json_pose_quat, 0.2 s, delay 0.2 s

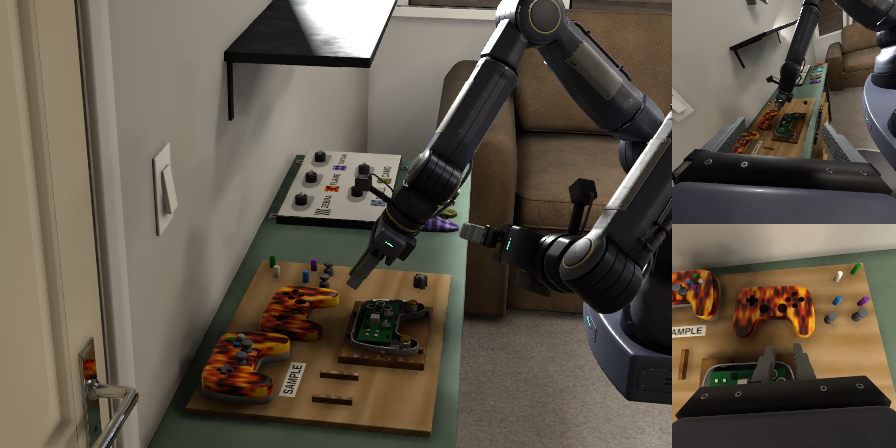R 563 11 907, 55 1 -84, 1 -100 0, 26. L 324 346 1132, 44 -86 -26, -86 -31 -40, 110. Base. Camera 358 1631 1700, 13 -91 -39, -99 -15 1
{"right": {"position": [0.563, 0.011, 0.907], "rotation": [0.002, -0.958, -0.007, -0.287], "gripper": 0.026}, "left": {"position": [0.324, 0.346, 1.132], "rotation": [0.201, 0.575, -0.550, 0.572], "gripper": 0.110}, "base": [0.000, 0.000, 0.000]}

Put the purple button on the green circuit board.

{"right": {"position": [0.613, -0.069, 0.903], "rotation": [0.006, -0.961, -0.020, -0.276]}, "left": {"position": [0.323, 0.346, 1.132], "rotation": [0.200, 0.575, -0.550, 0.572]}}
